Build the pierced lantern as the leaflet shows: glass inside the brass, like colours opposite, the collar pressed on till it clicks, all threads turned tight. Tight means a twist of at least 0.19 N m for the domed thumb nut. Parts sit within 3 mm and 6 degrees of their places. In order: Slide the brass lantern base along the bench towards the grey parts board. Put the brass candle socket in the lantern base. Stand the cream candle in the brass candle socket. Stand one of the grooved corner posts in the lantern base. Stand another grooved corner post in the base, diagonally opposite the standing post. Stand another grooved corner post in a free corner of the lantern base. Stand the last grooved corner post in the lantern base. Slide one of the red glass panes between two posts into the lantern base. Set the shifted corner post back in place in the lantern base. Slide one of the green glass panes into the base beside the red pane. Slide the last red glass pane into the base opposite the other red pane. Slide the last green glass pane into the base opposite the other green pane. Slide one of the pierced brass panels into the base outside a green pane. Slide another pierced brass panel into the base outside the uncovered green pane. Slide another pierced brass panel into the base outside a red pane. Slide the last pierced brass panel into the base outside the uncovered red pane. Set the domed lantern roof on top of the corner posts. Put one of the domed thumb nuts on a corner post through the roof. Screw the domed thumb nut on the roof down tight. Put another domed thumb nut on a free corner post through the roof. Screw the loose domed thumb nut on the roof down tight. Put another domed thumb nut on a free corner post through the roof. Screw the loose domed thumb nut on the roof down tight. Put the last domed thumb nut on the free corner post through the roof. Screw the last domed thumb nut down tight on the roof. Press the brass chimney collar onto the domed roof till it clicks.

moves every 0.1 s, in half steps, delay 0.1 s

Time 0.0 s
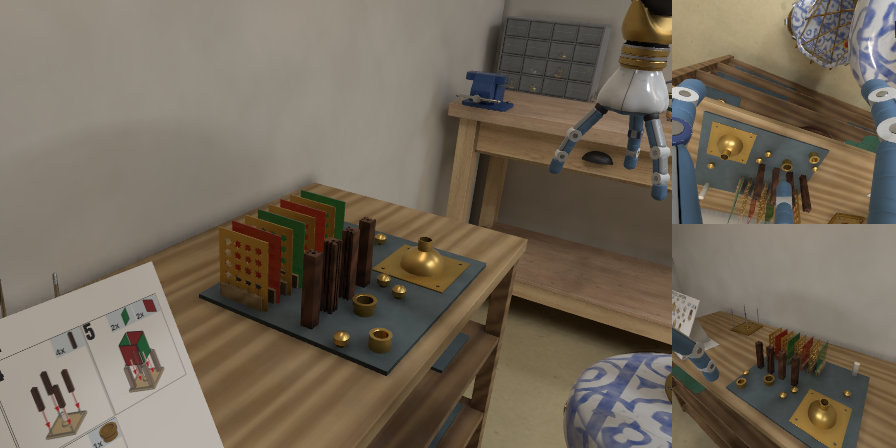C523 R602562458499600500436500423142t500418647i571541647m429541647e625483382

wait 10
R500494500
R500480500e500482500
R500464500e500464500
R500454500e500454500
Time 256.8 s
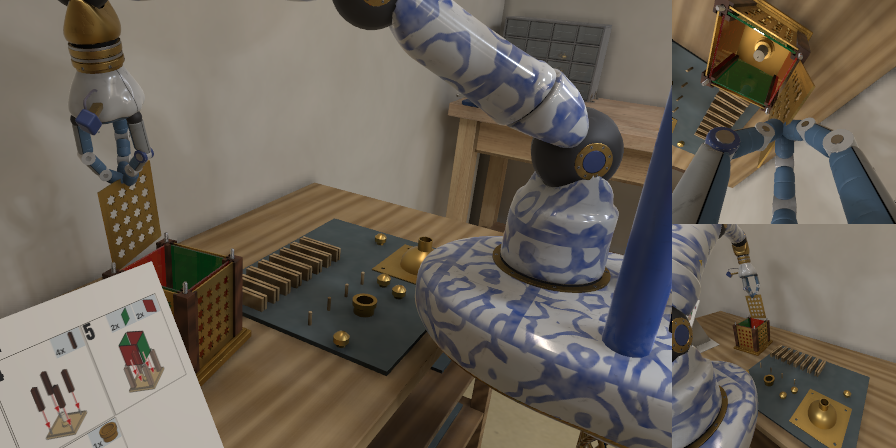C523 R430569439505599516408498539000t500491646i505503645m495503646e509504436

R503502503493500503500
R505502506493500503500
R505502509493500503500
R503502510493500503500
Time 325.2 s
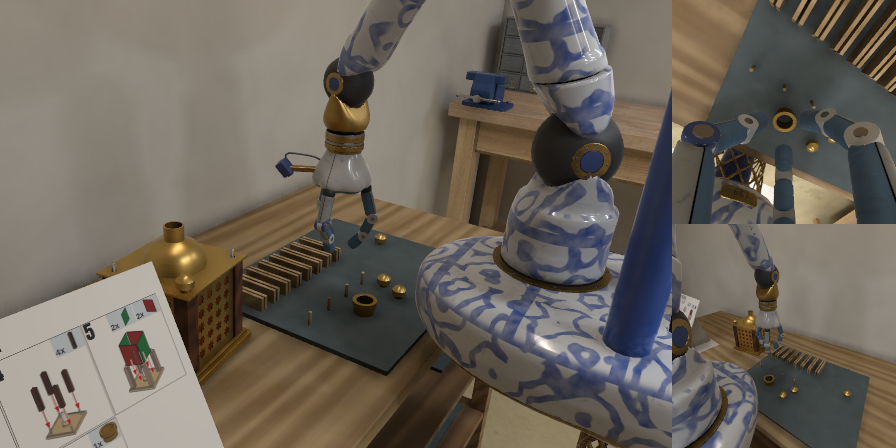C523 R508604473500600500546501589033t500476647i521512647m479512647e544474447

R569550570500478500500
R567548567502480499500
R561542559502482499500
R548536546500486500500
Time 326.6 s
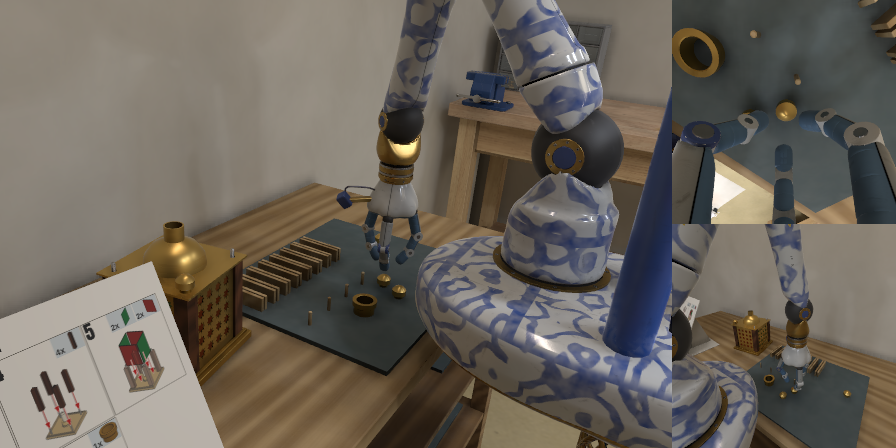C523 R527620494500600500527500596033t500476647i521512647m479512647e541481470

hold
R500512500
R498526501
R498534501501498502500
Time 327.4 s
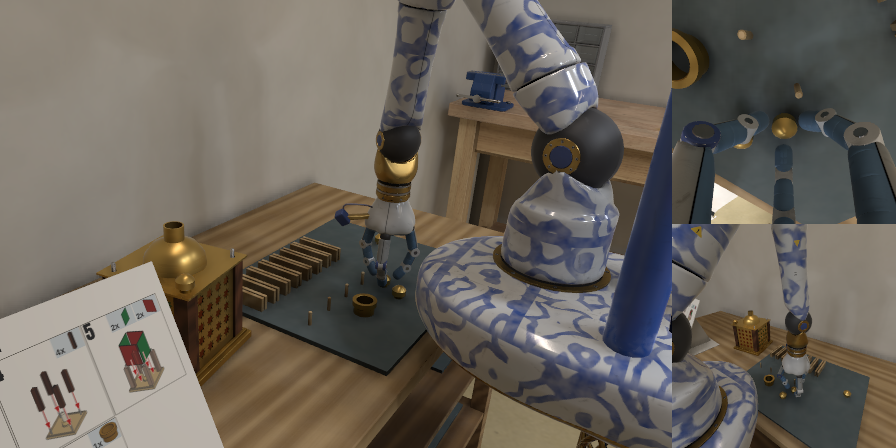C523 R527629494500600500526500597033t500476647i521512647m479512647e537488478

R500504500
hold
hold
Rt500503500i497498500m503499500
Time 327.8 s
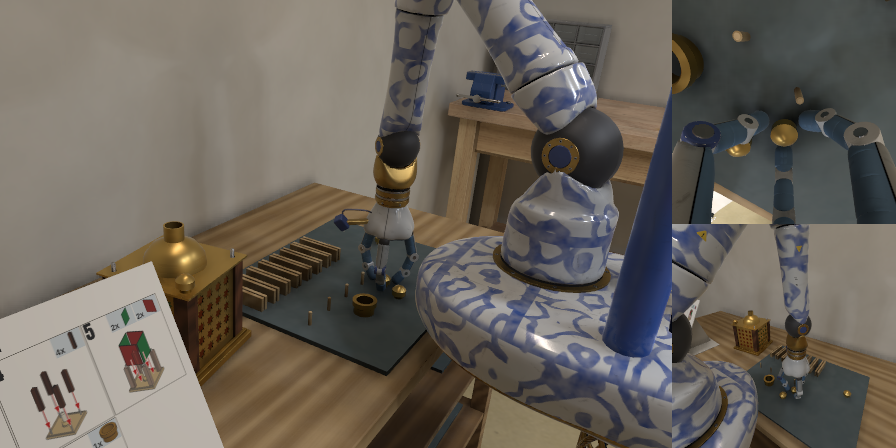C523 R527630494500600500526500597033t500476647i521512647m479512647e537489479

Rt500506500i495497500m504498500
Ri495497500m504498500
Rt500506500i495497500m504497500
Rt500506500i494497500m504497500
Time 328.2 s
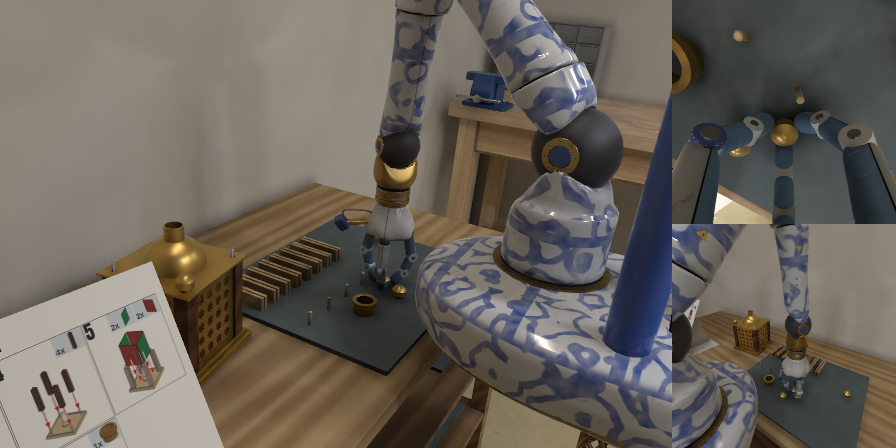C523 R527630494500600500526500597022t500482647i517509647m483510647e537489479

Rt500503499i496498498m503498499
Rt500507496i490494494m510495495
Rt500511493i484490490m516491490
Rt500513493i483490490m517491490
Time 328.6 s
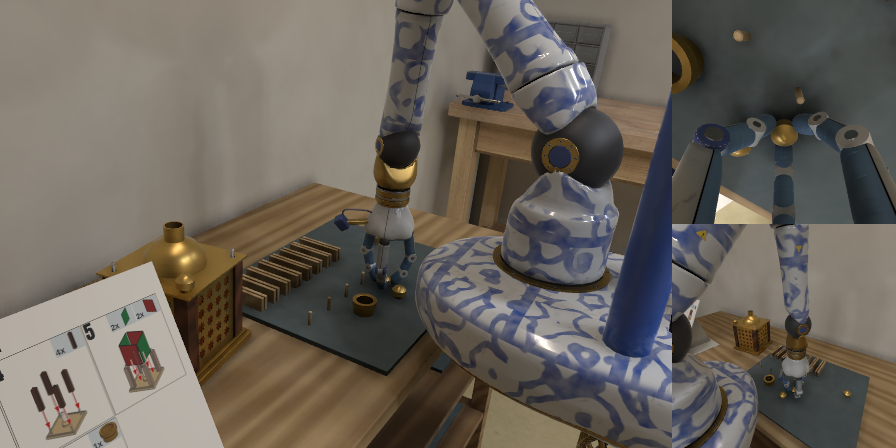C523 R527631494500600500526500597019t500483646i515509647m484509646e537489479

hold
hold
R499478498500498500500
R495458497500494500500
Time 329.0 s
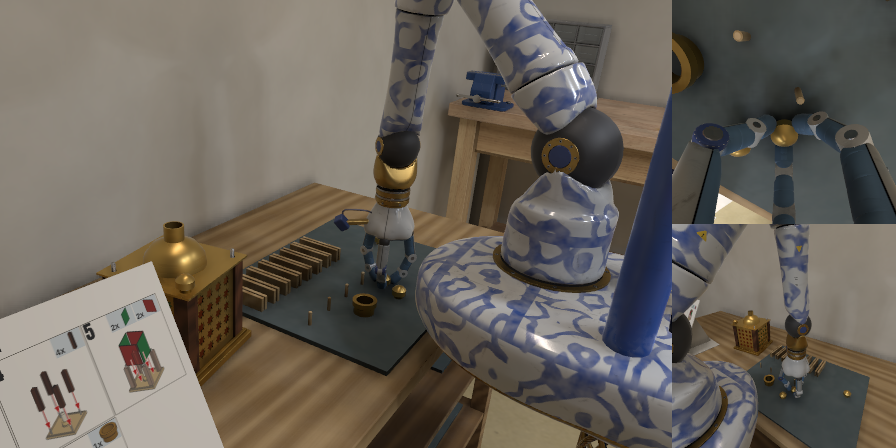C523 R527629494500600500525500597019t500483646i515508647m484509646e538487477

R480446488500476500500
R464444478500454500500
R451450471502438499500
R446460464502430499500
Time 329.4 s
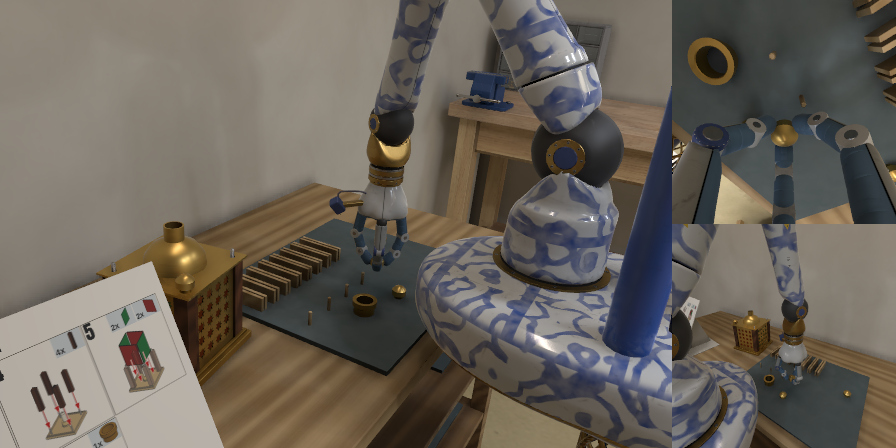C523 R520618490500600501496499600019t500483646i515508647m484509646e540480465

R441466462499428498500
R441464462499426498500
R441464462500426500500
R441466462498426501500
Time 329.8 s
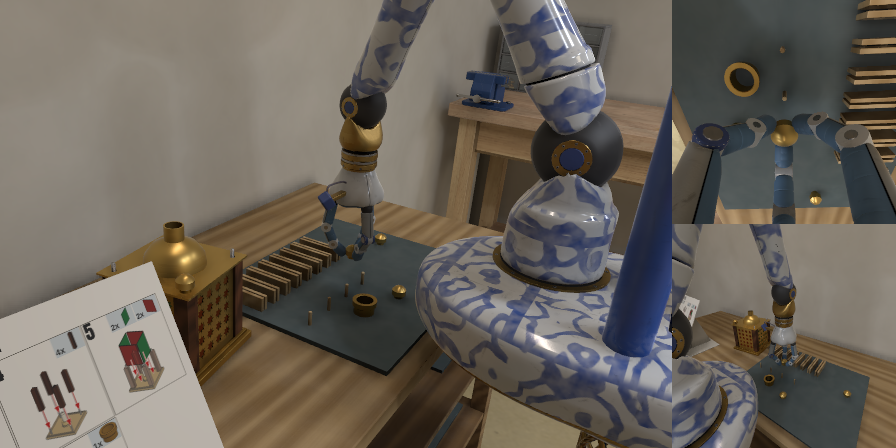C523 R508610482500600501444499583019t500483646i515508647m484509646e542477458

R441466462497426500500
R441466462499428498500
R440464461500428500500
R441464462500426500500
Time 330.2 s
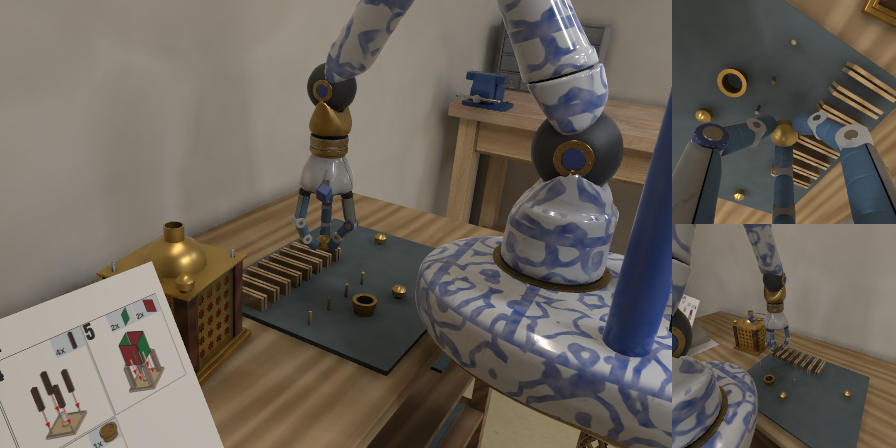C523 R495603473500600501409500542019t500483646i515508647m484509646e542476455

R443466464498426501500
R443466464498428501500
R441466462500428500500
R441466462499426498500
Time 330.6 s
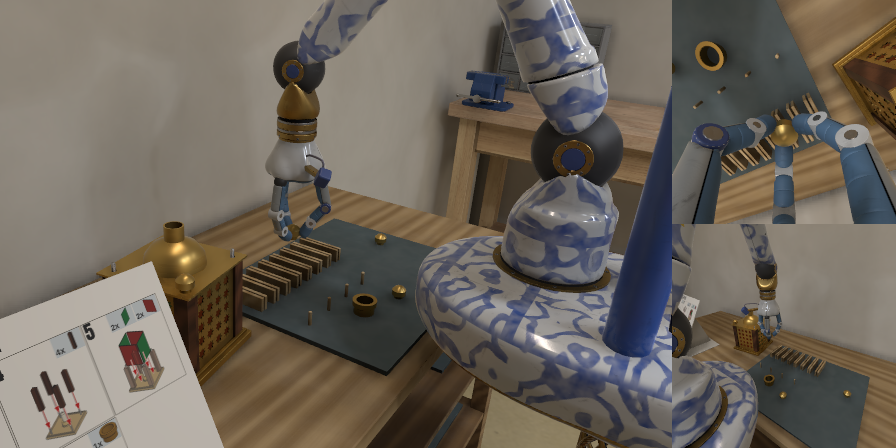C523 R483595465500600501401500489019t500483646i515508647m484509646e541477455

R441466462499426498500
R441464462500426500500
R441466462498428501500
R441466462498428501500
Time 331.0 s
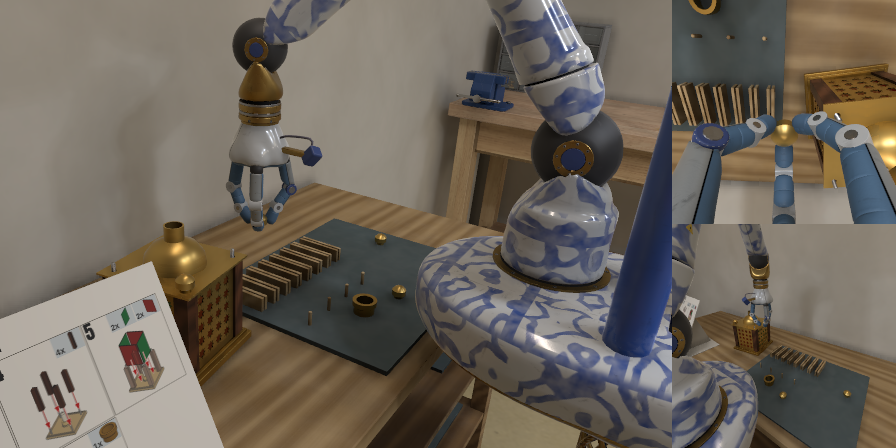C523 R470588457500600500421500438019t500483646i515508647m484509646e537479455

R441466462500426500500
R441464462500426500500
R441466462500426500500
R441466462500426500500
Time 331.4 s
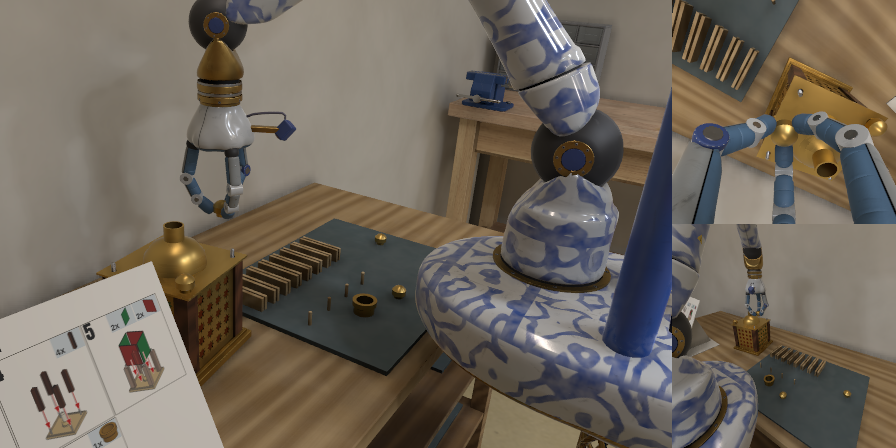C523 R458580449500600500466501406019t500483646i515508647m484509646e531483456

R441466462500428500500
R441466462498426501500
R441466462498426501500
R441466462500426500500
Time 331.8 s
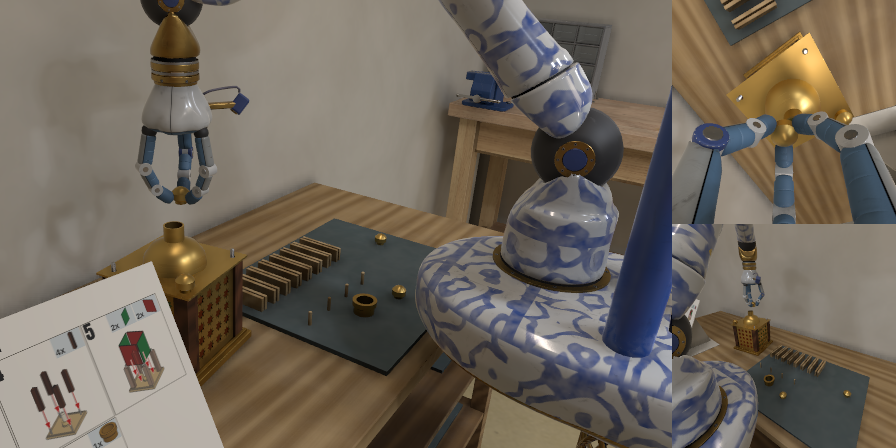C523 R445573441500600500520500402019t500483646i515508647m484509646e523490456

R442470460500428500500
R443482461500428500500
R446514464500430500500
R449548469500436500500
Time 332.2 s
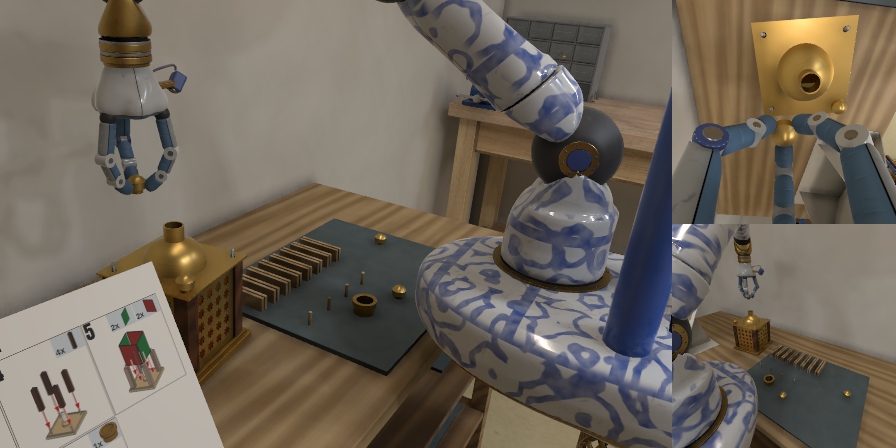C523 R433570433501600500567500426019t500483646i515508647m484509646e512502452

R465572479500456503500
R483580488500478503500
R496566495
R499546498
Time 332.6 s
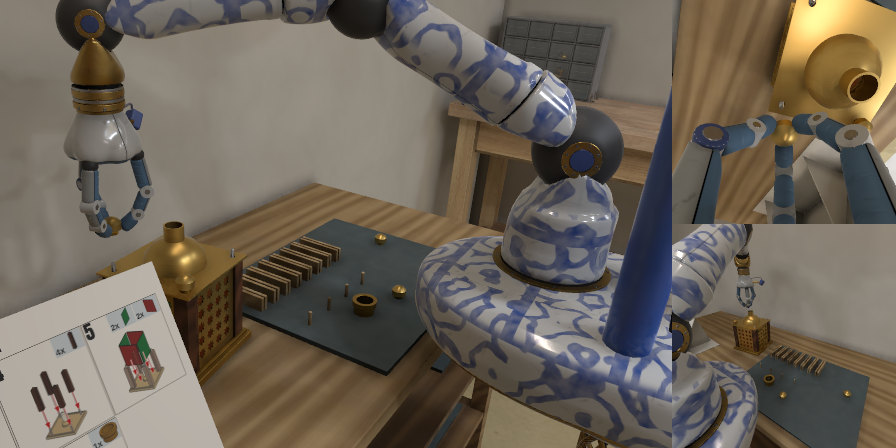C523 R428585429500600500581500441019t500483646i515508647m484509646e506511451

R501524502500500500500
hold
hold
hold
R500500500
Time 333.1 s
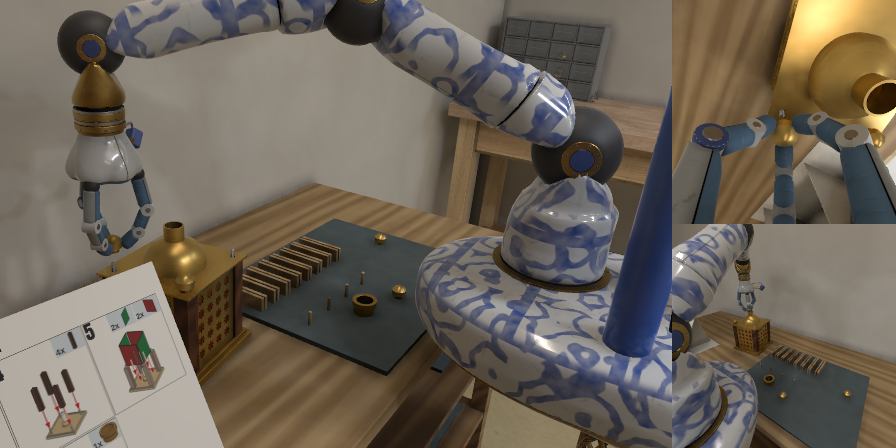C523 R428588429500600500581500441019t500483646i515508647m484509646e505511451

R498504501
R498508501498500501500
R498510501
R498510501
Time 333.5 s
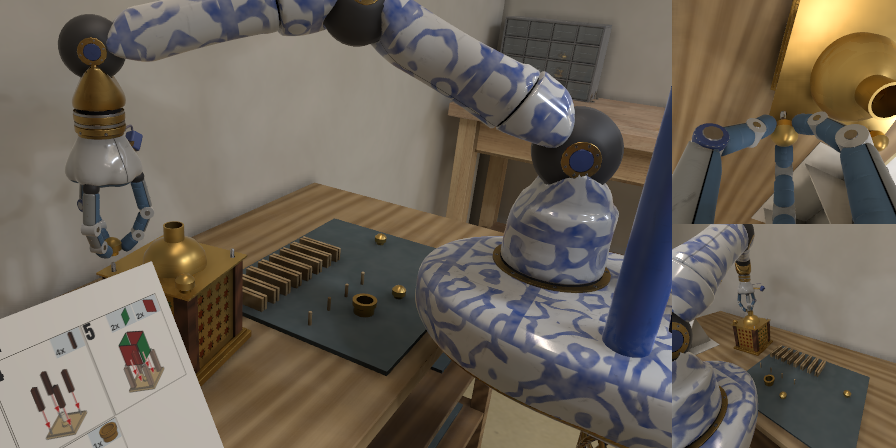C523 R428590430500600500581500441019t500483646i515508647m484509646e505512452

R498510501
R498510501501500502500
R501510502
R500508500
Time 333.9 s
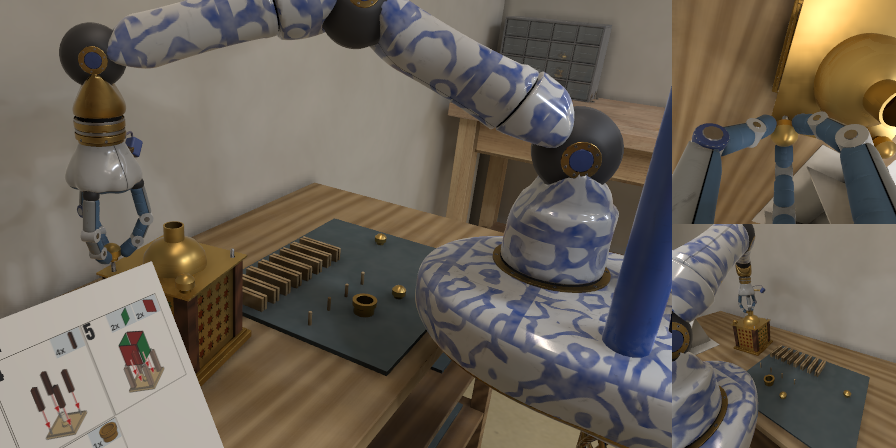C523 R428592430499600500581501441019t500483646i515508647m484509646e505513452

R500508500
R500510500
R501510502
R500510500
